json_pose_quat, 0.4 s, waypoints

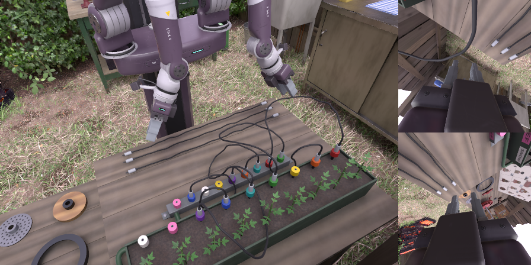R 359 -193 179, 13 -52 -84, 93 -24 29, 31. L 381 324 173, 21 53 -82, -93 -16 -34, 31. Base. Camera 920 -247 706, -66 25 -70, 42 91 -6
{"right": {"position": [0.359, -0.193, 0.179], "rotation": [0.259, 0.781, 0.559, -0.104], "gripper": 0.031}, "left": {"position": [0.381, 0.324, 0.173], "rotation": [0.287, -0.757, 0.582, 0.082], "gripper": 0.031}, "base": [0.000, 0.000, 0.000]}

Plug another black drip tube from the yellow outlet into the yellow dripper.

{"right": {"position": [0.322, -0.277, 0.048], "rotation": [0.286, 0.646, 0.651, -0.278]}, "left": {"position": [0.322, 0.323, 0.045], "rotation": [0.278, -0.646, 0.652, 0.282]}}
